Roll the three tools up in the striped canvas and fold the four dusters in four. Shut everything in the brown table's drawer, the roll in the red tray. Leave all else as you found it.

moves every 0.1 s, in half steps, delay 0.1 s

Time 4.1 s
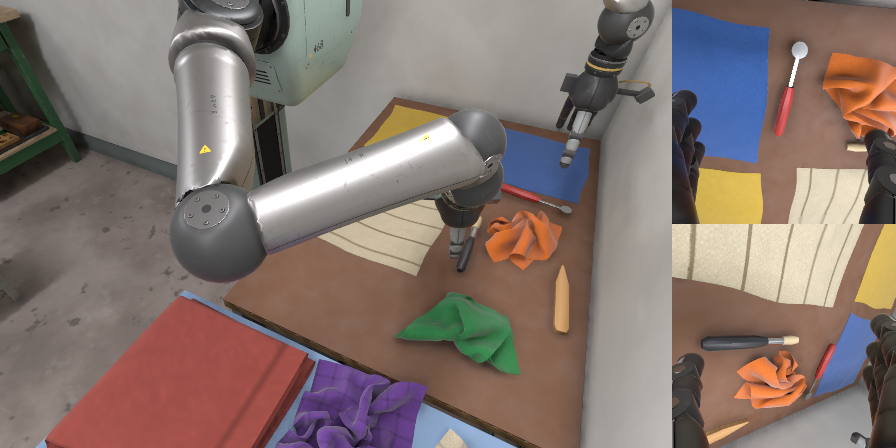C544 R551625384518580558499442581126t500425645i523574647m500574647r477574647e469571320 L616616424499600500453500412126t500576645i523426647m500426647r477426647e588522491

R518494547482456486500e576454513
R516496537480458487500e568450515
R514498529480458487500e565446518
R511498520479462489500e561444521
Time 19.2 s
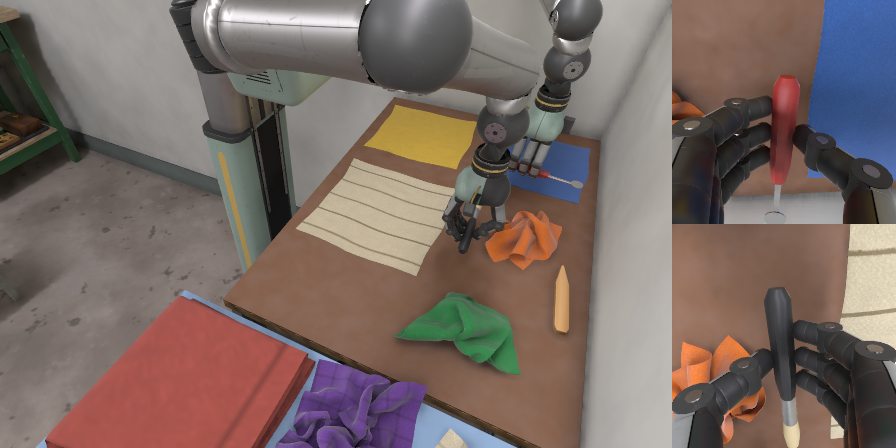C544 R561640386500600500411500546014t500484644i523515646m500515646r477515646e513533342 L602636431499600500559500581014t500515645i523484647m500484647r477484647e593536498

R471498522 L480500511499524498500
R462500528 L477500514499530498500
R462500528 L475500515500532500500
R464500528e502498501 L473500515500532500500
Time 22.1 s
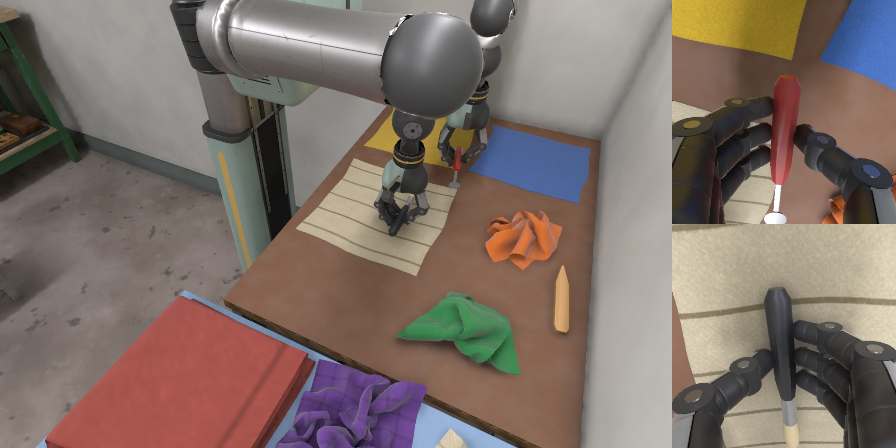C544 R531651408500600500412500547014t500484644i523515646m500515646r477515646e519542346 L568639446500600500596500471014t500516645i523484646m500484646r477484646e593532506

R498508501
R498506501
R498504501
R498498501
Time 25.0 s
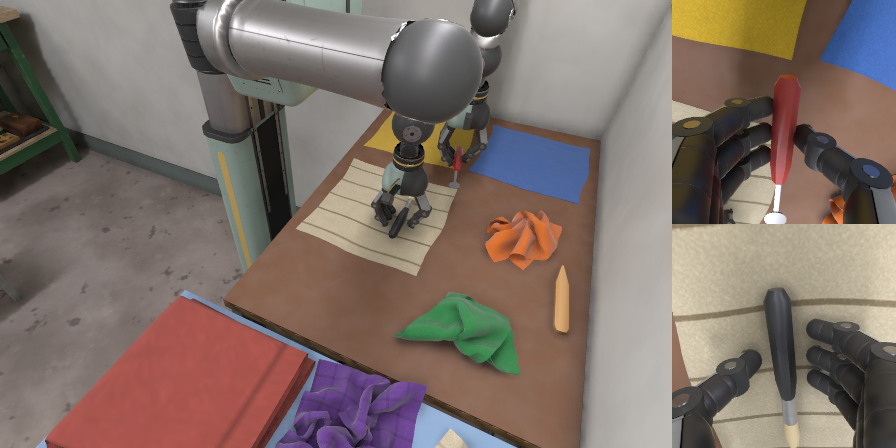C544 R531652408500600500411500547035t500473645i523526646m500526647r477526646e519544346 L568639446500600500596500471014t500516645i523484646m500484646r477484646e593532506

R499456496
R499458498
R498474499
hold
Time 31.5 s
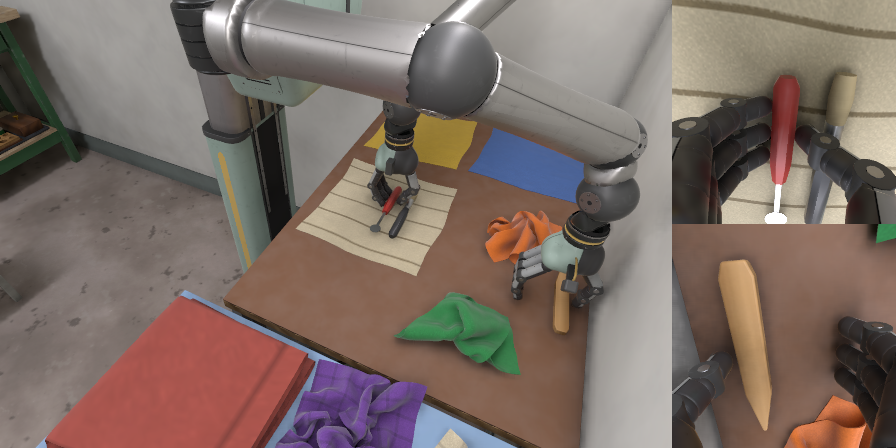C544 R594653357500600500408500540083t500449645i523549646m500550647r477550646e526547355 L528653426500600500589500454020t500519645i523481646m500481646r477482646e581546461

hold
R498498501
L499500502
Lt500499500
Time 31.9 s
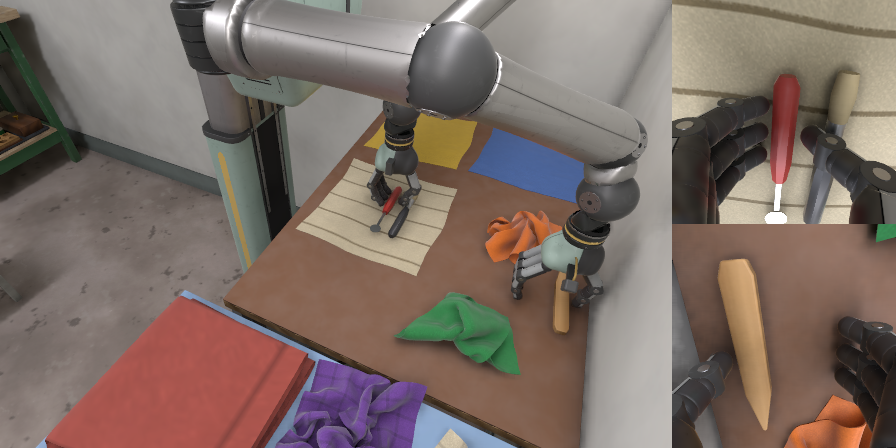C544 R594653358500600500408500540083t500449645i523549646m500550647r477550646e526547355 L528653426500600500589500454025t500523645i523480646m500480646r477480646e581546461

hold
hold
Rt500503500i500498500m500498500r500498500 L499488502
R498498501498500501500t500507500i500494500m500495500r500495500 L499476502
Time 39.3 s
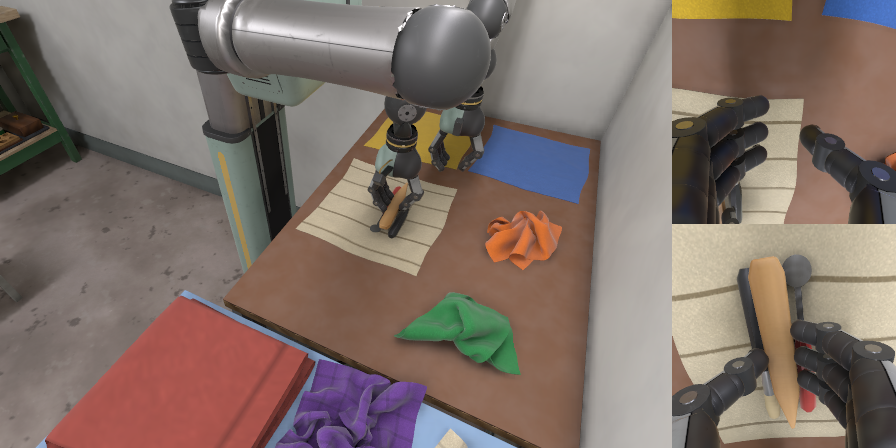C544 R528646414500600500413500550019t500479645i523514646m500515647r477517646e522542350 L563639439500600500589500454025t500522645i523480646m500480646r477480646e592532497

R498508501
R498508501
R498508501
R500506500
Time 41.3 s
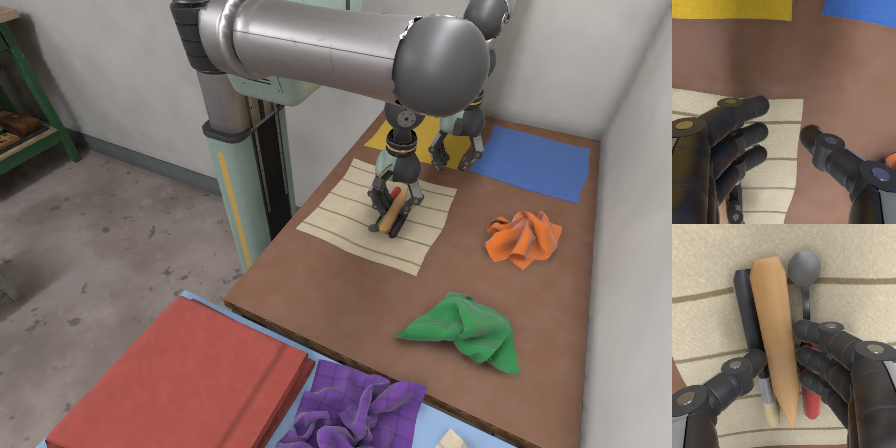C544 R528648414500600500413500549024t500476645i523517647m500518647r477520646e522544350 L563639439500600500589500454025t500522645i523480646m500480646r477480646e592532497

R498498501t500495500r500505501
Rt500499500r500504501
Rt500501500
Rt500503500
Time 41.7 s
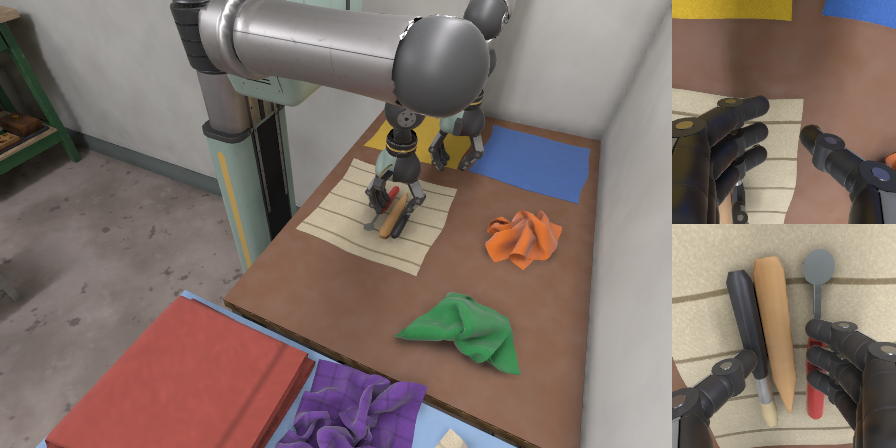C544 R528648414500600500413500549039t500469645i523526647m500526647r477526647e522544350 L563639439500600500589500454025t500522645i523480646m500480646r477480646e592532497

Rt500503500
Rr500501500
Rt500502500
Rt500502500
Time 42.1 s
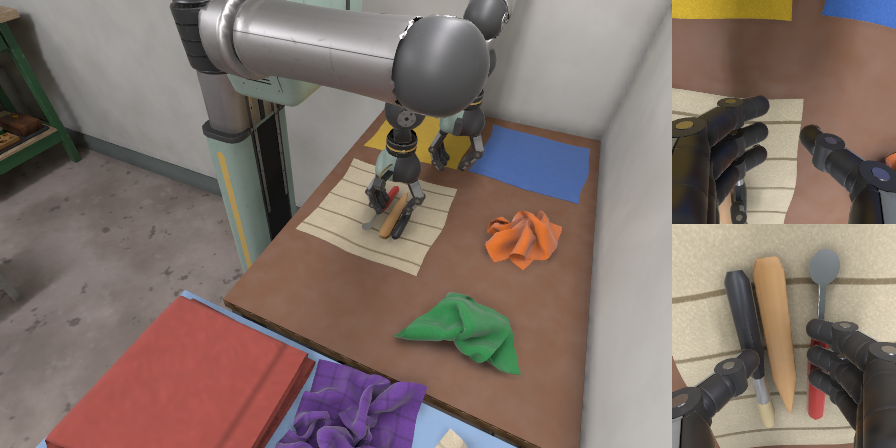C544 R528648414500600500413500550037t500471645i523526647m500526647r477527647e522544350 L563639439500600500589500454025t500522645i523480646m500480646r477480646e592532497

hold
Rr500499500
R498492501
R498478501
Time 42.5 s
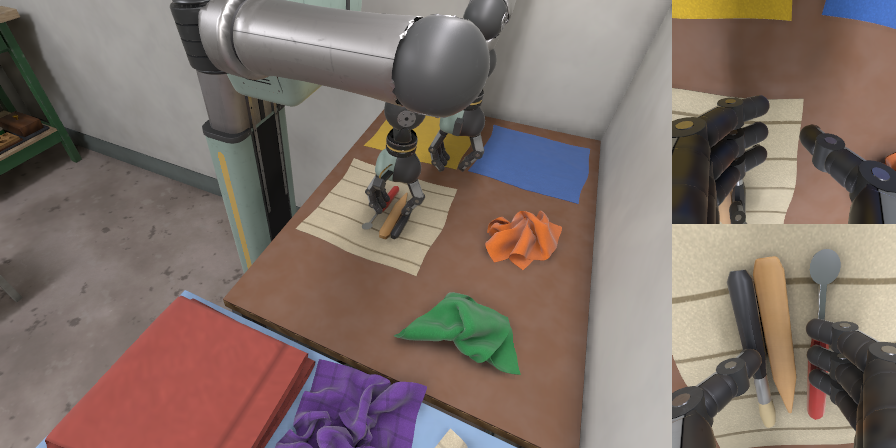C544 R528648414500600500413500549036t500472645i523526647m500526647r477527647e522544350 L563639439500600500589500454025t500522645i523480646m500480646r477480646e592532497

R502466491
R508460473500498500500
R514468457500496500500t500499500
R516482444
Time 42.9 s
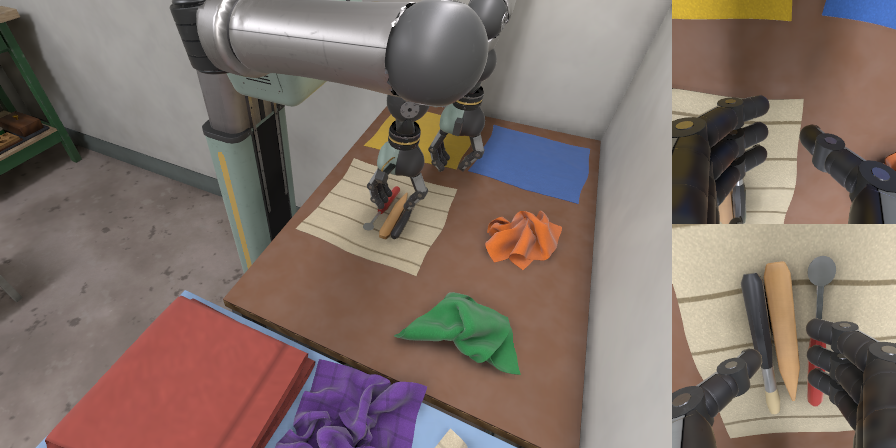C544 R529642411500600500413500549036t500473645i523526647m500526647r477527647e519539347 L563639439500600500589500454025t500522645i523480646m500480646r477480646e592532497

R519492437500498500500
R521496437
R519498446498498501500
R514498459
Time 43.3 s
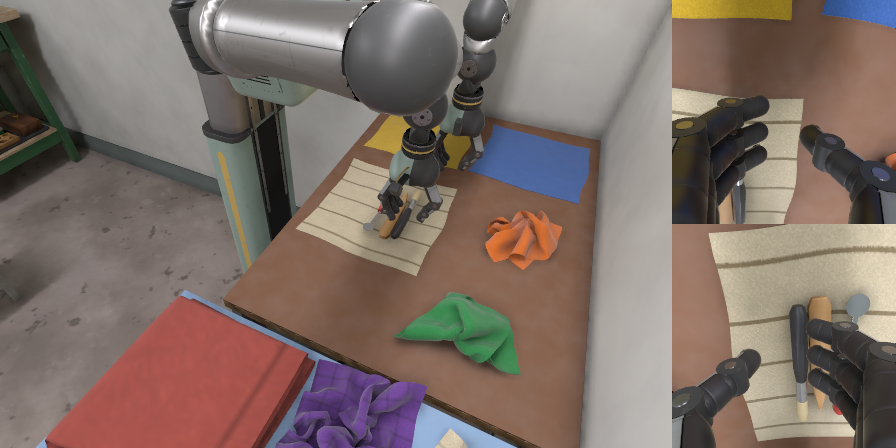C544 R534639398500600500412500547036t500472645i523526647m500526647r477526647e509537337 L563639439500600500589500454025t500522645i523480646m500480646r477480646e592532497

R506498476
R502500491
hold
hold
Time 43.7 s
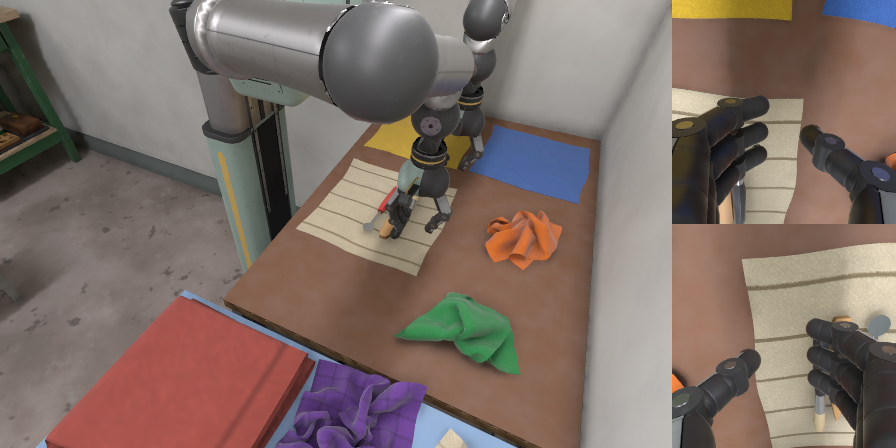C544 R536639392500600499412500547036t500472645i523526647m500526647r477526647e505536334 L563639439500600500589500454025t500522645i523480646m500480646r477480646e592532497

R498498501
hold
R500498500 L500498500 B499500500
R502498501 L504498499 B498499500
R504498501 L506498500 B497499500
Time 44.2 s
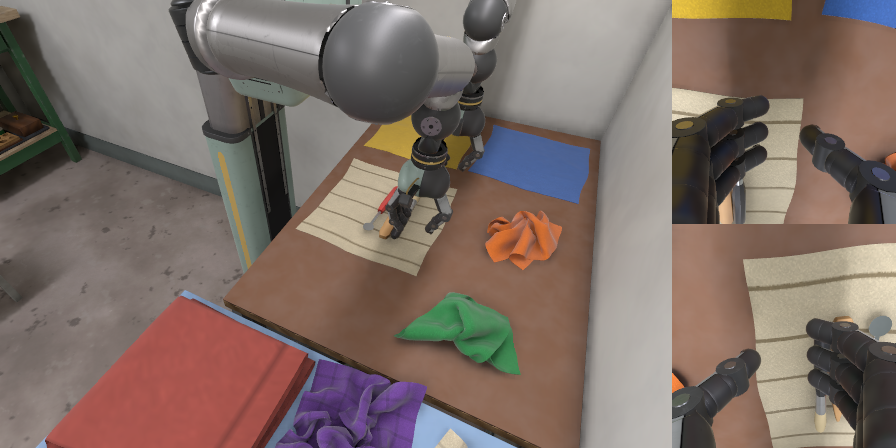C544 R536639392500600499412500547036t500472645i523526647m500526647r477526647e505536334 L563639439500600500589500454025t500522645i523480646m500480646r477480646e592532497

R508498498 L506498500 B495499500
R510498497 L508500498 B494499500
R510498499 L510498497 B494499500
R512500499 L514498496 B493498500
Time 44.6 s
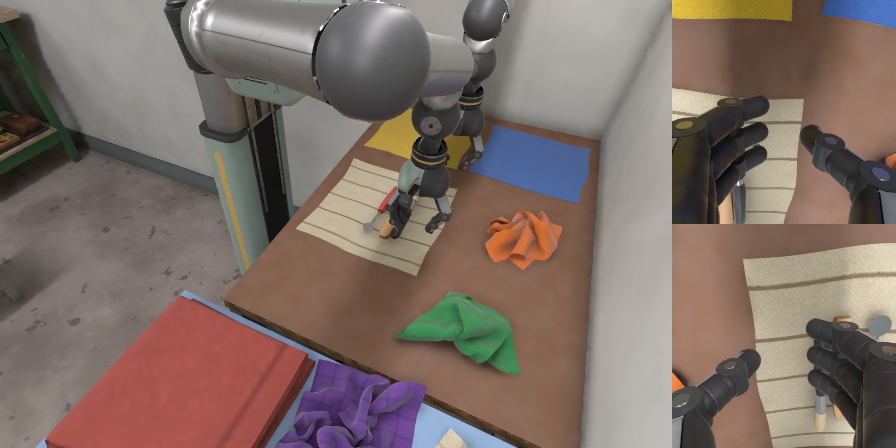C544 R536639392500600499412500547036t500472645i523526647m500526647r477526647e504536335 L563639439500600500589500454025t500522645i523480646m500480646r477480646e590532498

R515500496e505496505 L517500495 B491498500
R517498495e505494505 L515500496 B491498500
R517498495e505500503 L515498496 B490498500
R519500495e505500503 L520498497 B489497500
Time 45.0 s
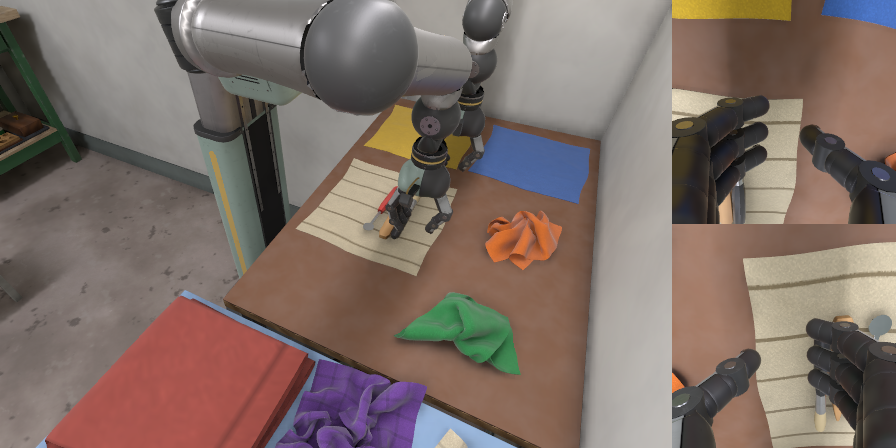C544 R536639392500600499412500547036t500472645i523526647m500526647r477526647e501536337 L563639439500600500589500454025t500522645i523480646m500480646r477480646e587533500

R521500494 L523498494 B488497500
R523498494 L523498494 B487497500
R525498493 L525498493 B487497500
R526498495 L526498495 B486497500
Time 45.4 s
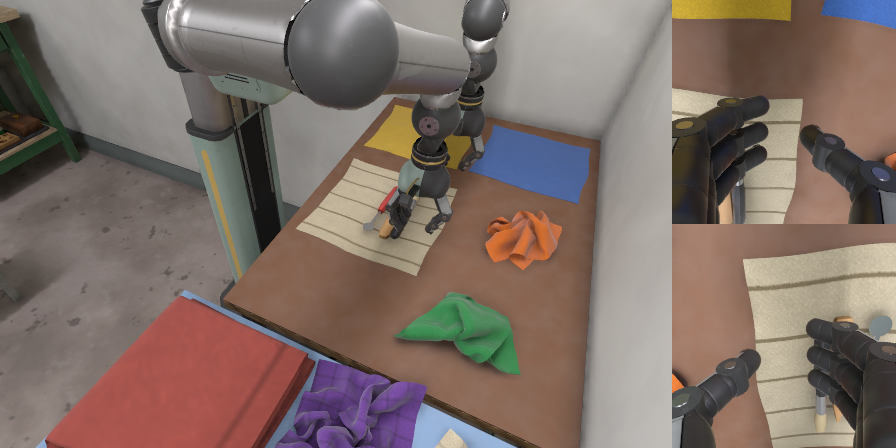C544 R536640392500600499412500547036t500472645i523526647m500526647r477526647e497535340 L563639439500600500589500454025t500522645i523480646m500480646r477480646e582533502

R526498495 L525498493 B486497500
R527498493 L527498493 B485497500
R527498493 L527498493 B485496500
R531500492 L531498494 B484496500
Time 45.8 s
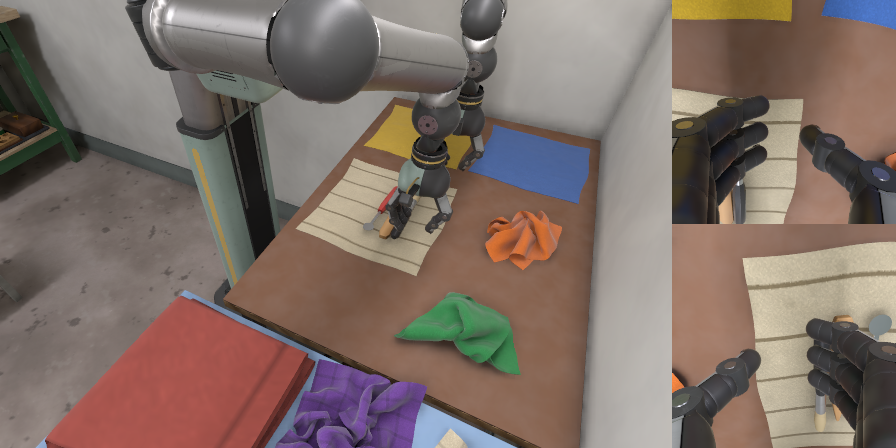C544 R536639392500600499412500547036t500472645i523526647m500526647r477526647e493536343 L563638439500600500589500454025t500522645i523480646m500480646r477480646e576533504

R531498492 L529498492 B483496500
R529498492 L529498492 B483497500
R529498492 L529498492 B484496500
R531498492 L531500492e499498488 B484496500
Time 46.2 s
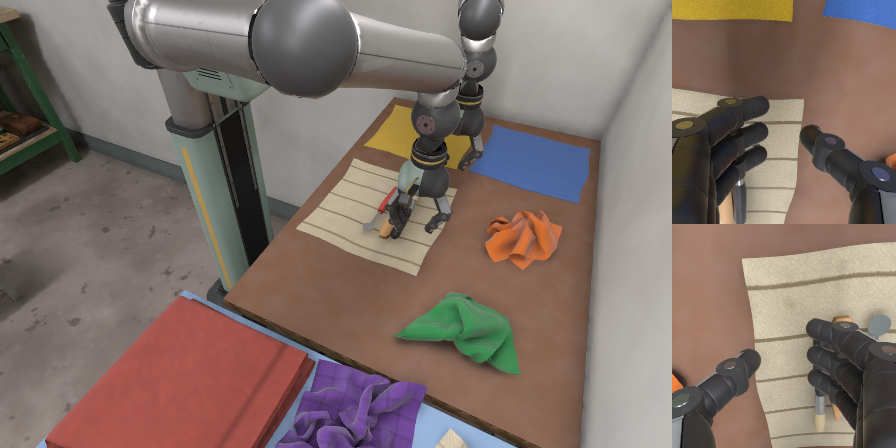C544 R536639392500600499412500547036t500472645i523526647m500526647r477526647e488536347 L563638439500600500589500454025t500522645i523480646m500480646r477480646e568533505

R531500492 L531500492 B484496500
R530500490 L531498492 B483497500
R529498492 L528498495 B484497500
R530496494 L530498494 B484496500
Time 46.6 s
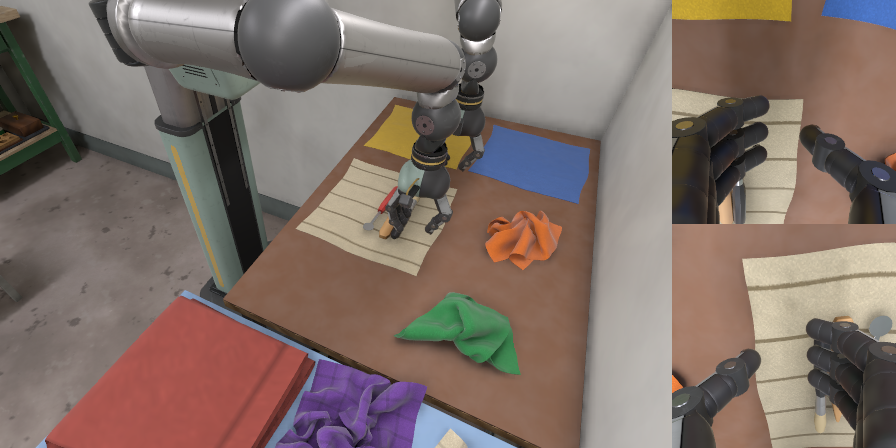C544 R536640392500600500412500547036t500472645i523526647m500526647r477526647e484536351 L563639439500600500589500454025t500522645i523480646m500480646r477480646e561533505

R529498492 L530498494 B484496500
R529500491 L529498492 B484496500
R525498493 L527498491 B485497500
R525498493 L525498492 B486497500
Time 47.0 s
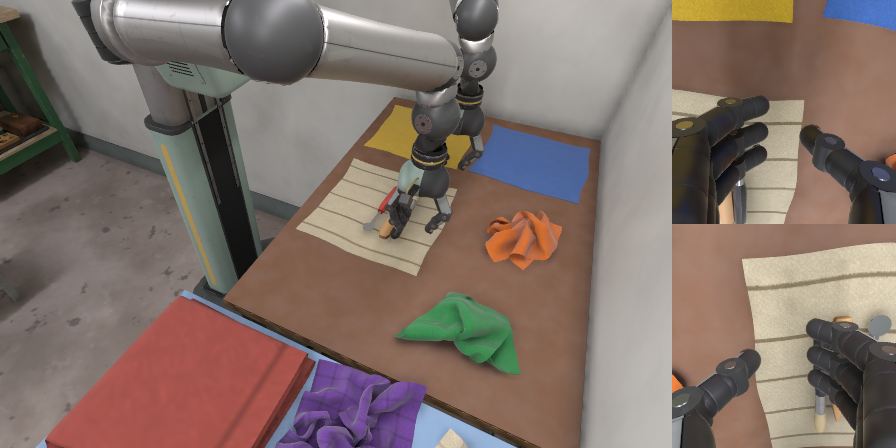C544 R536639392500600500412500547036t500472645i523526647m500526647r477526647e480537356 L563639439500600499589500454025t500522645i523480646m500480646r477480646e554533506

R525498493 L523498494 B487497500
R523500494 L526498495 B487497500
R521500494 L523498494 B487497500
R519498495 L519496495 B488497500
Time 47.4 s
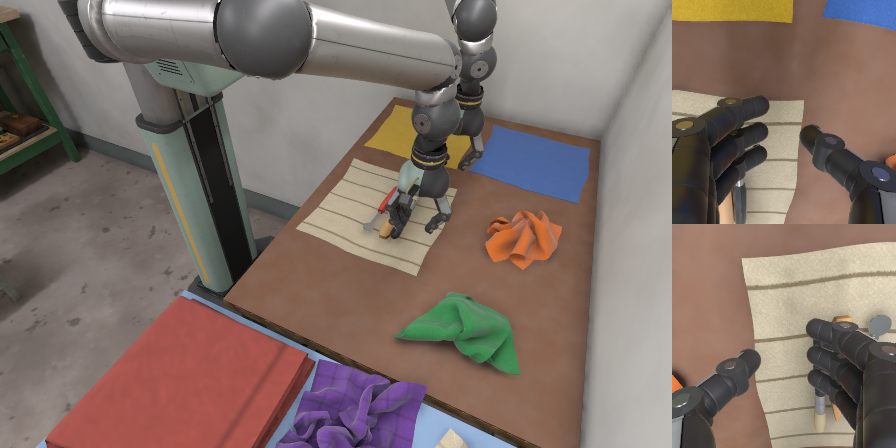C544 R536640392500600500412500547036t500472645i523526647m500526647r477526647e477538361 L563639439500600499589500454025t500522645i523480646m500480646r477480646e548534505

R519496495 L517498495 B489497500
R519498495 L517498495 B490498500
R515498496 L515498496 B491498500
R514498496 L516498498 B492498500
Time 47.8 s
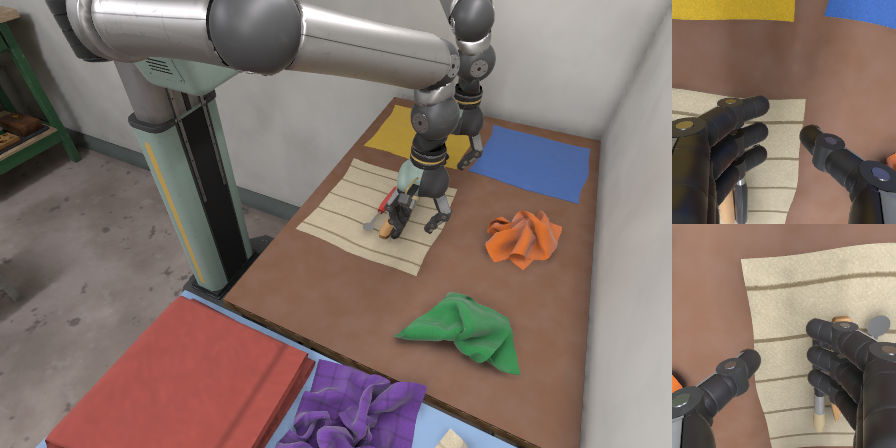C544 R536639392500600500412500547036t500472645i523526647m500526647r477526647e474538365 L563638439500600499589500454025t500522645i523480646m500480646r477480646e542534504

R512498497 L512500497 B493499500
R510498497 L509498496 B494499500
R508498498 L508498498 B495499500
R506498498 L506498500 B496499500
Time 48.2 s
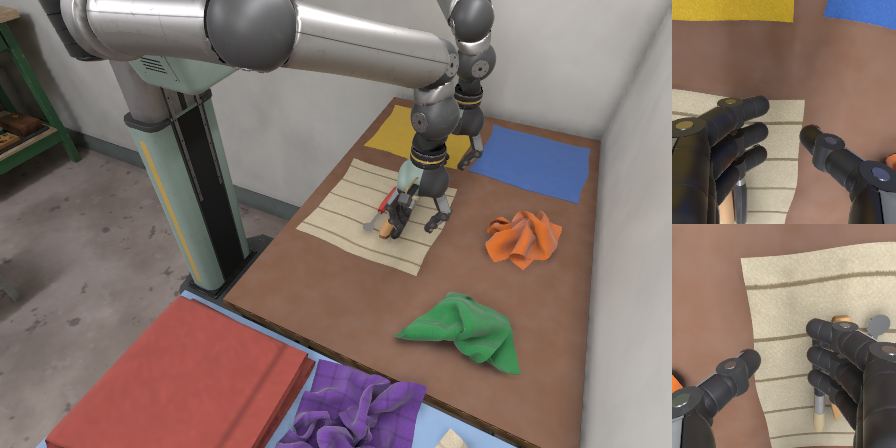C544 R536639392500600500412500547036t500472645i523526647m500526647r477526647e472539368 L563639439500600499589500454025t500522645i523480646m500480646r477480646e539535503

R504500499 L502498499 B497499500
L500498500
R500498500 L500498500
hold
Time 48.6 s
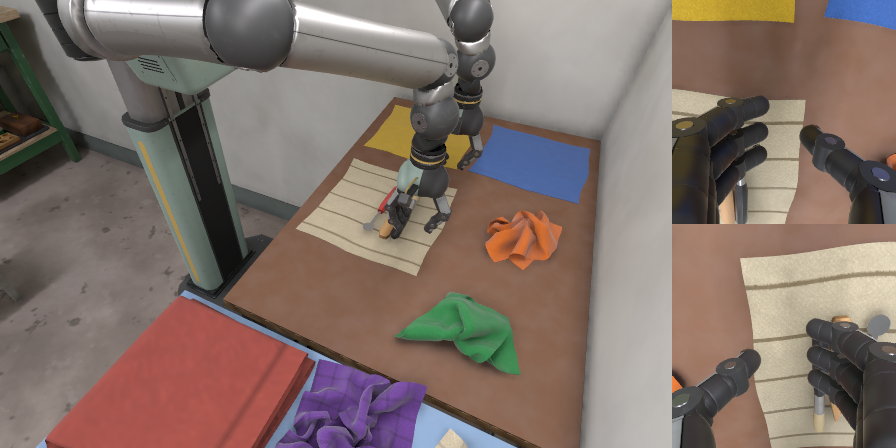C544 R536640392500600500412500547036t500472645i523526647m500526647r477526647e472539369 L563638439500600499589500454025t500522645i523480646m500480646r477480646e538535503

R498498501
hold
hold
R501498498 L493498487t500502500i500498500m500498500r500498500
R504500493 L490502470t500505500i500495500m500495500r500495500
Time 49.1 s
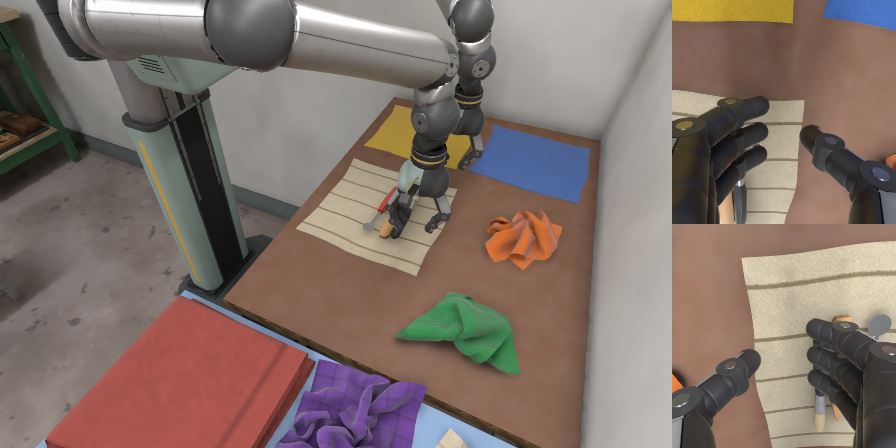C544 R536639392500600499412500547036t500472645i523526647m500526647r477526647e472539369 L563639439500600499589500454025t500522645i523480646m500480646r477480646e538535503

R508506490 L486508454
R511514487 L482516445
R513524488502498499500 L482528447
R512532491 L485540456
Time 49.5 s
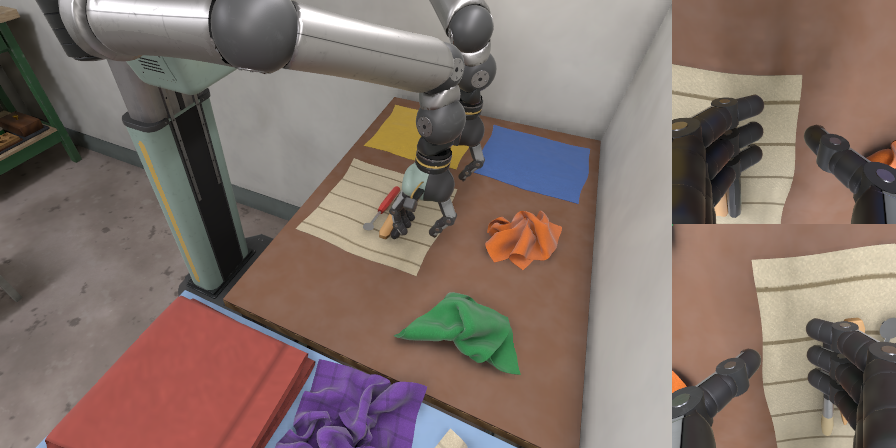C544 R539641390500600500412500547036t500472645i523526647m500526647r477526647e473540370 L561641430500600499589500454033t500526645i523475646m500475646r477475646e536538494

R509532494 L489538472
R504526499 L492530486
R501512502 L495516495499500498500
hold
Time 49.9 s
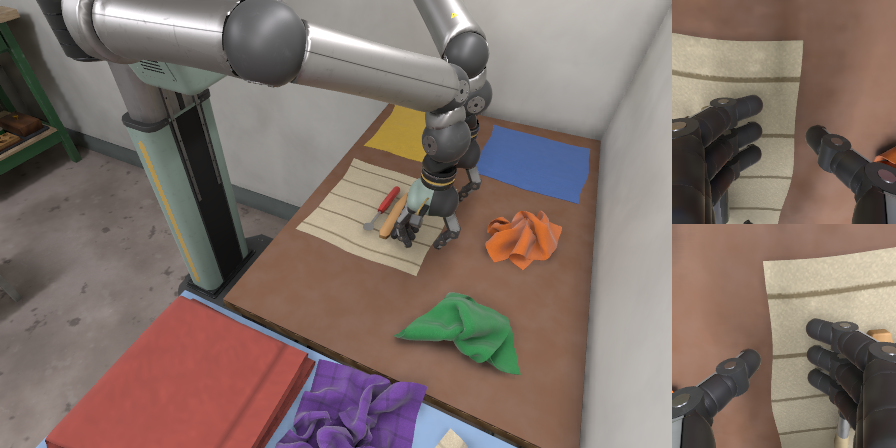C544 R541648388500600501411500546036t500472645i523526647m500526647r477526647e475545373 L559649423500600500589500454034t500527645i523475646m500475646r477475646e533544486

R496498501
hold
hold
R498502501 L499502502
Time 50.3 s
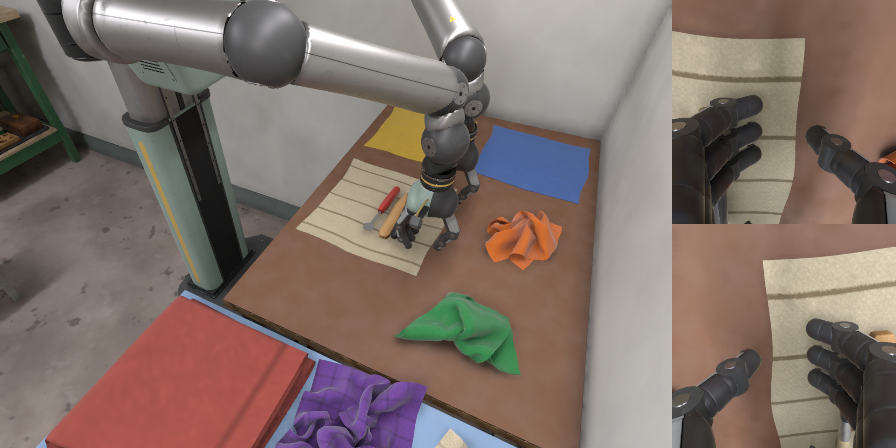C544 R541649388500600500411500546036t500472645i523526647m500526647r477526647e475545373 L558650422500600500589500454034t500527645i523475646m500475646r477475646e533544486

R498506501 L499506502
R495510503 L497510503
R493512504 L493512504
R491508504 L487508507
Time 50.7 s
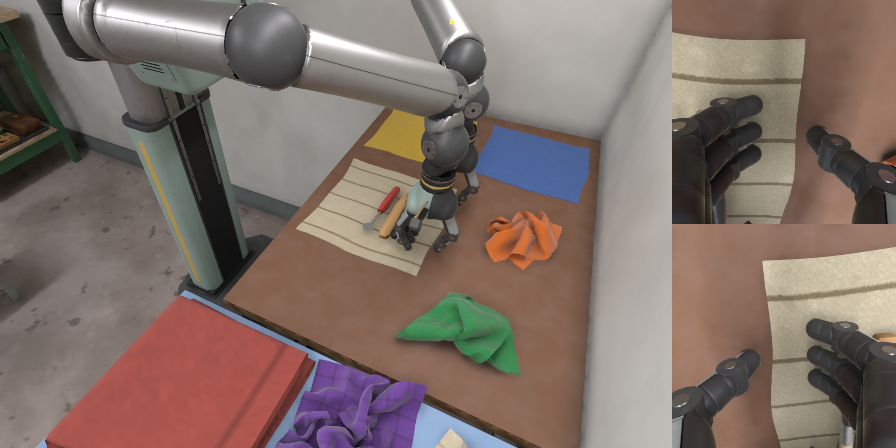C544 R541650388500600500411500546036t500472645i523526647m500526647r477526647e475546373 L559651423500600500589500454034t500527645i523475646m500475646r477475646e533545486

R487504507 L486504508
R484500508 L484500508
R484500508 L484500508
R487498505 L487498507
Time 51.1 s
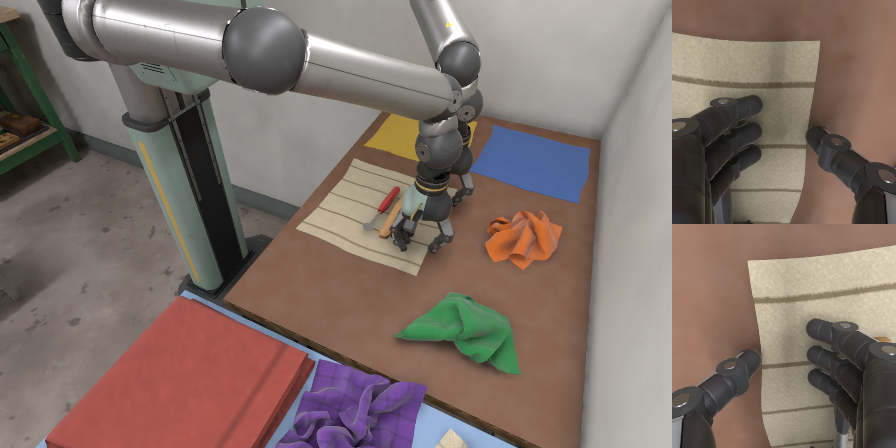C544 R539652390500600500411500546036t500472645i523526647m500526647r477526647e474547371 L556653424500600500589500454034t500527645i523475646m500475646r477475646e534546487

R489498505 L491498504
L495498503
hold
hold
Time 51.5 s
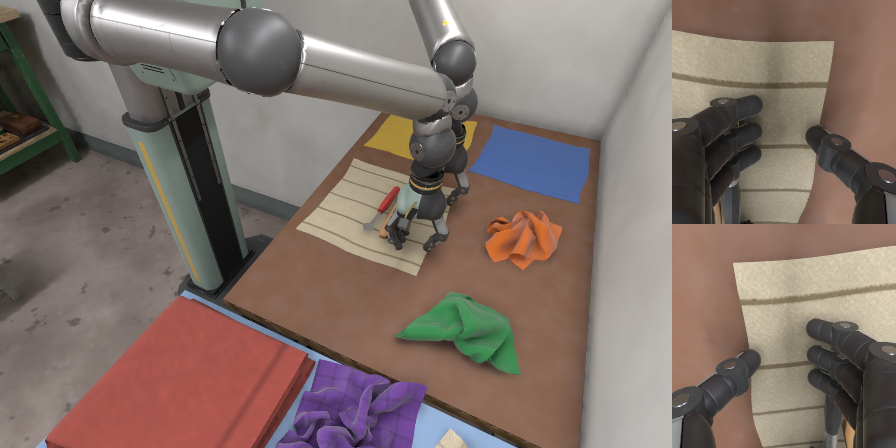C544 R537652390500600500411500546036t500472645i523526647m500526647r477526647e473547370 L554653425500600500589500454034t500527645i523475646m500475646r477475646e535545489

hold
R496500501 L499500502
R496502501 L498502501
R498504501 L498504501
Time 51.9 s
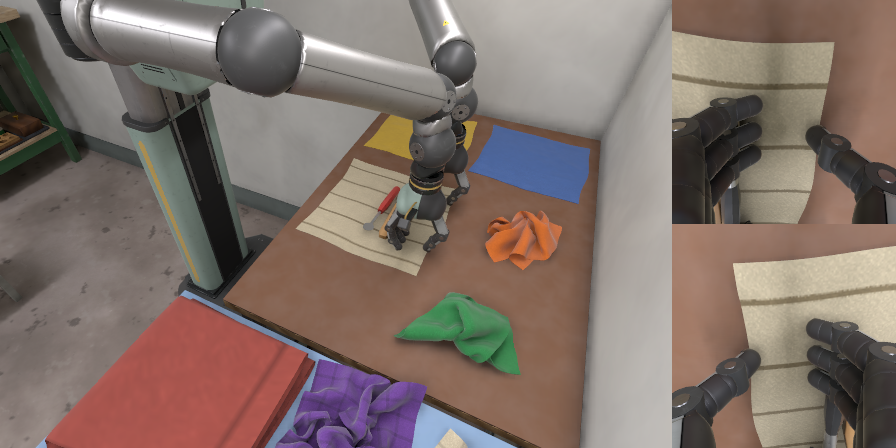C544 R537652390500600500411500546036t500472645i523526647m500526647r477526647e473547370 L554653425500600500589500454034t500527645i523475646m500475646r477475646e535546489

R498504501 L496504501
R499504502 L499504502
L499504502
hold
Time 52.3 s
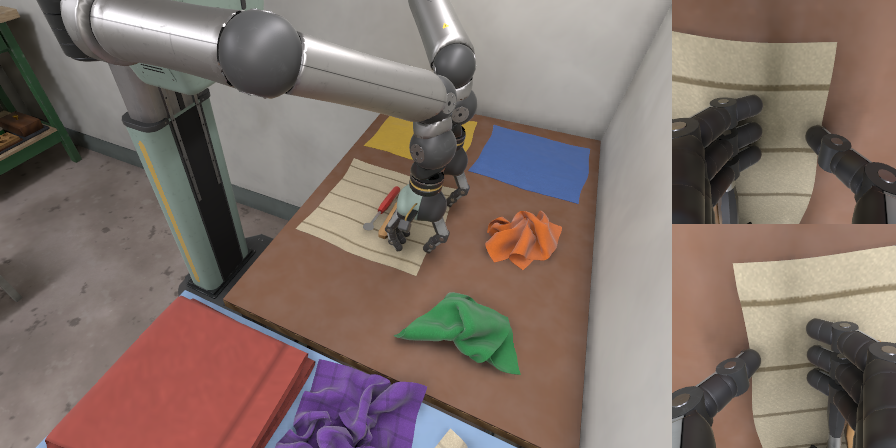C544 R537653390500600501411500546036t500472645i523526647m500526647r477526646e473547370 L554654425500600500589500454034t500527645i523475646m500475646r477475646e535546488

R496504501 L498504501
hold
Lm500499501r500500501
Li500499501
Lt500501501
hold
Rt500502500i500498500m500498500r500500501 Lt500499500i500501500m500501500
Rt500505500i500495500m500494500r500496501 Lt500496500i500504500m500504500r500504500
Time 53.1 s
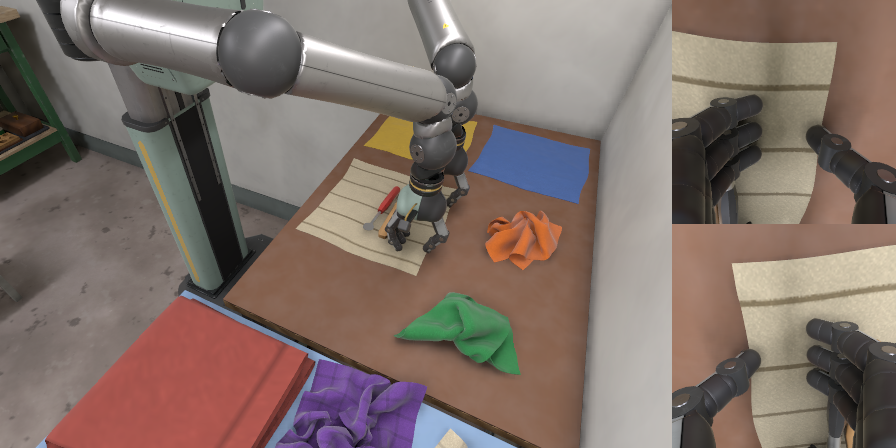C544 R537653390500600501411499546036t500472645i523526647m500526647r477525646e473548370 L554654425500600500589500454034t500527645i523475647m500475647r477475647e534546488

Ri500494500r500496501 Lt500495500i500505500m500505500r500505500
Rt500505500i500494500m500494500r500495500 L499504502t500495500i500505500m500505500r500505500
R498506501t500505500i500494500m500494500r500494500 Lt500495500i500505500m500505500r500505500
Rt500505500i500494500m500494500r500494500 Lt500495500i500505500m500505500r500505500
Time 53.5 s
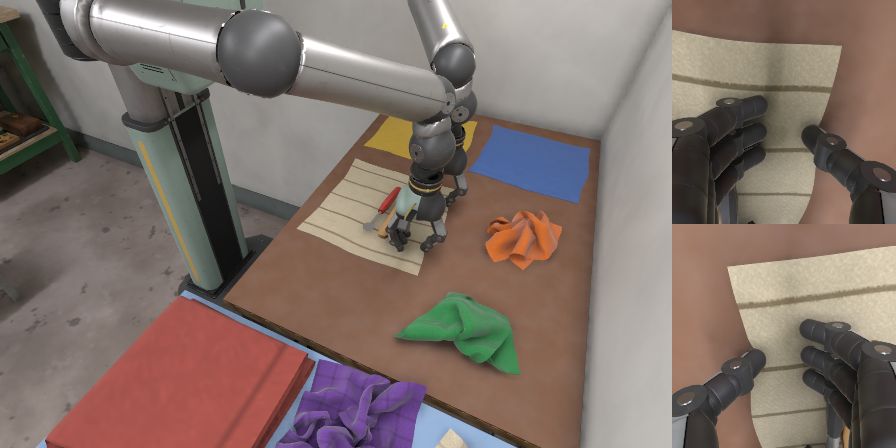C544 R537653391500600501411499546026t500477645i523520647m500520647r477521647e473548370 L554654425500600500589500454026t500523645i523479647m500479647r477479646e534547488

R500504500t500505500i500494500m500494500r500494500 Lt500495500i500505500m500505500r500505500
Rt500505500i500494500m500494500r500494500 Lt500495500i500505500m500505500r500505500
Rt500505500i500494500m500494500r500494500 Lt500495500i500505500m500505500r500505500
Rt500505500i500494500m500494500r500495500 L498506501t500495500i500505500m500505500r500505500
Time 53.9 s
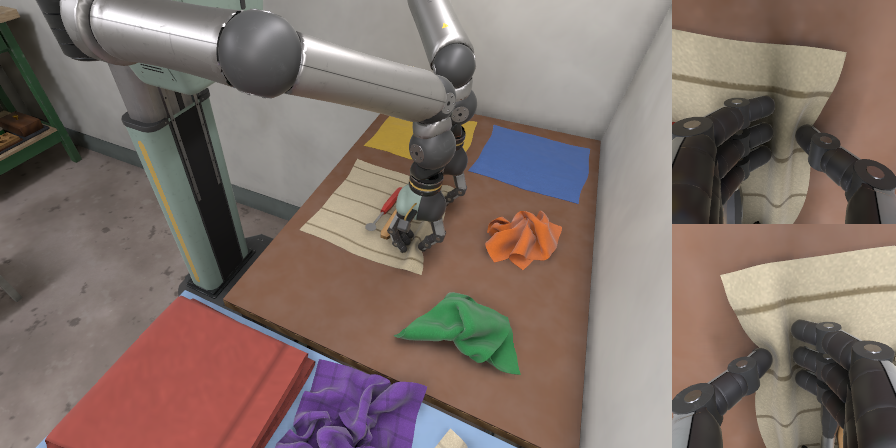C544 R537653391500600501411499546014t500482645i523514647m500514647r477515647e473548370 L554654425500600499589500454016t500518645i523485647m500484646r477484646e534546488

Rt500505500i500494500m500494500r500495500 Lt500495500i500505500m500505500r500505500
Rt500505500i500494500m500494500r500495500 L499504502t500495500i500505500m500505500r500504500
Rt500505500i500494500m500494500r500495500 Lt500495500i500505500m500505500r500504500
Rt500505500i500494500m500494500r500495500 Lt500495500i500505500m500505500r500505500
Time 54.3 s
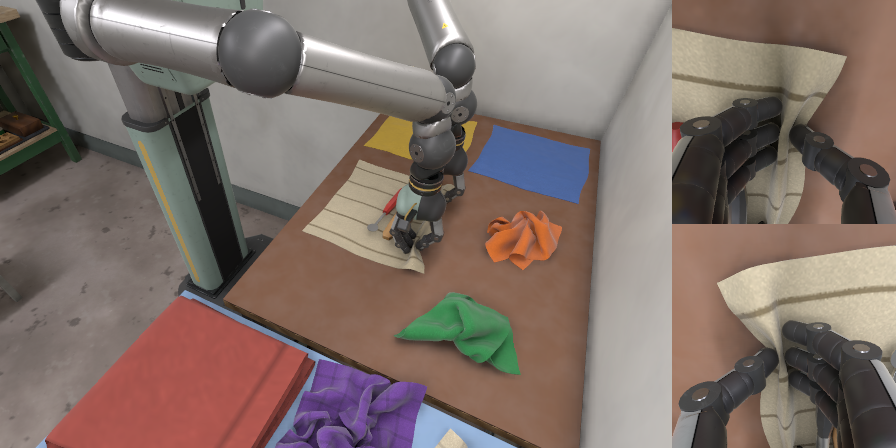C544 R537653391500600501411500546003t500487645i523507647m500508647r477509647e473548370 L554654425500600499589499454005t500513645i523490647m500490646r477489646e534547488

R498506499t500505500i500494500m500494500r500495500 Lt500495500i500505500m500505500
Rt500506500m500498500r500495500 Lt500499500i500505500m500505500r500505500
R498504499t500502499m500498499r500494500 Li500505500m500506500r500505500
Rt500508496i500496498m500493497r500496498 Lt500500499i500506500m500501499r500505500
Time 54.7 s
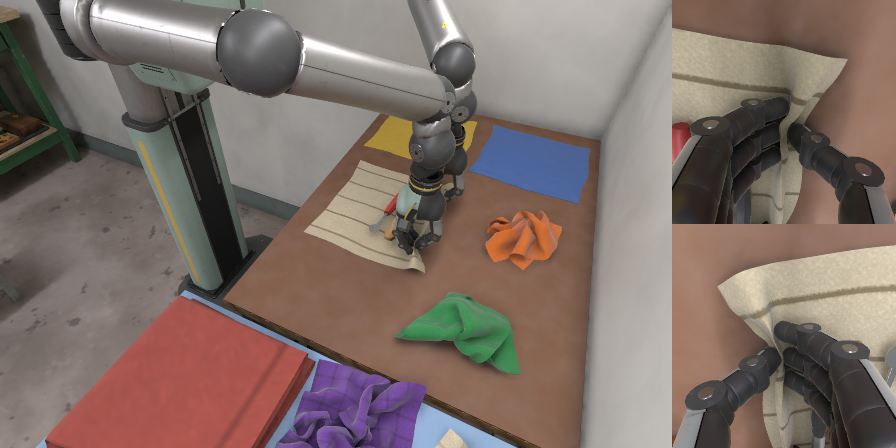C544 R537653391500600500411500546000t500489646i523501647m500506648r477504647e473548370 L554654425501600499589499454002t500512646i523495647m500492647r477493647e534546488

Rt500516492i500492496m500488495r500493496 L499506502r500505500
Rt500523487i500489494m500484493r500490494 Lt500495498i500502499m500504499r500501499
Rt500524487 L499504502t500487495i500504497m500508497r500504497
Lt500480491i500508495m500512496r500508495
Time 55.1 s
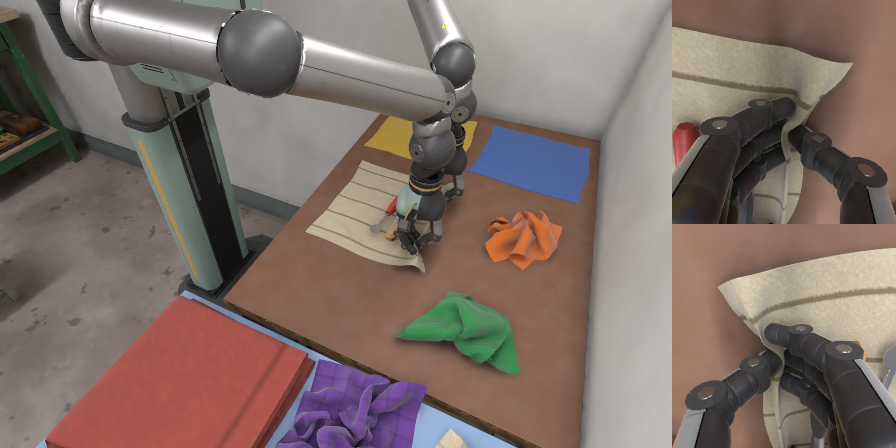C544 R537653391500600500411500546000t500490645i523493643m500507648r477500645e473548370 L554654425500600499589499454001t500512645i523499647m500494647r477497647e534546488

R496506499t500523488i500498499 Lt500478489i500509495m500513495r500509495
hold
Li500503498
L499506502
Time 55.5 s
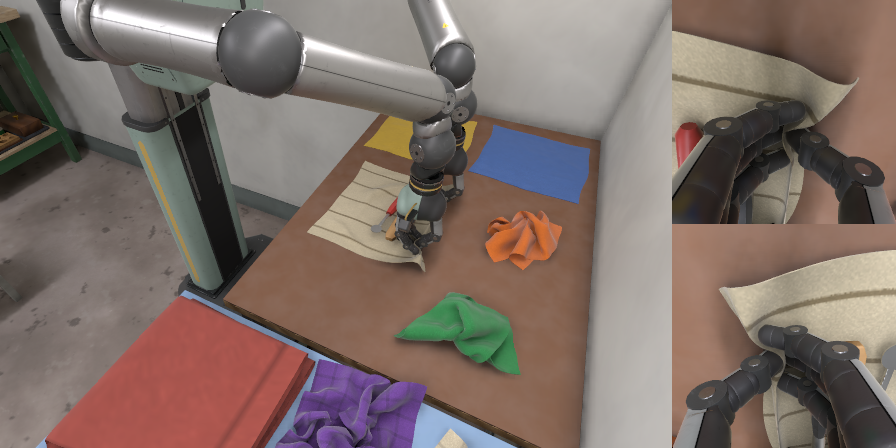C544 R537653391500600500411500546000t500491645i523491642m500507648r477499644e473548370 L554654425500600499589499454000t500510645i523507642m500493647r477500644e534546488

hold
hold
R496504499
hold
R496506499 L497504505
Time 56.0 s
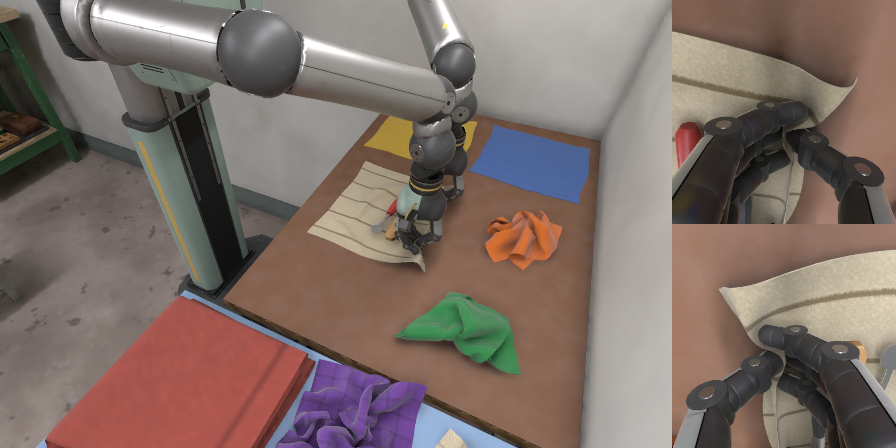C544 R537653391500600500411500546000t500491645i523491642m500507648r477499644e473548370 L554654425500600499589500454000t500510645i523507642m500493647r477500644e534547488

hold
hold
Lr500505498
hold
R496504499 L499506502
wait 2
